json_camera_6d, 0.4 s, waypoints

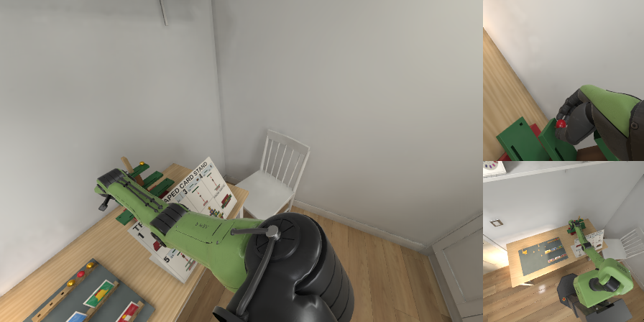R -542 154 701, -7 53 85, -96 -26 9, 13, tips 15 32 124, 24 60 126, 6 60 125, -10 42 57. Base. Head -60 39. Camera 736, 0 -78 -63
{"arm": {"position": [-0.542, 0.154, 0.701], "rotation": [-0.266, 0.809, -0.524, -0.962, -0.260, 0.086], "gripper": 0.013, "thumb": [0.015, 0.032, 0.124], "index": [0.024, 0.060, 0.126], "middle": [0.006, 0.060, 0.125], "ring": [-0.010, 0.042, 0.057]}, "base": [0.000, 0.000, 0.000], "head": [-1.053, 0.677]}

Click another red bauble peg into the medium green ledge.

{"arm": {"position": [-0.541, 0.161, 0.703], "rotation": [-0.234, 0.833, -0.502, -0.969, -0.242, 0.050], "gripper": 0.000, "thumb": [0.016, 0.045, 0.121], "index": [0.022, 0.052, 0.123], "middle": [0.006, 0.055, 0.123], "ring": [-0.010, 0.043, 0.056]}, "base": [0.000, 0.000, 0.000], "head": [-1.051, 0.677]}
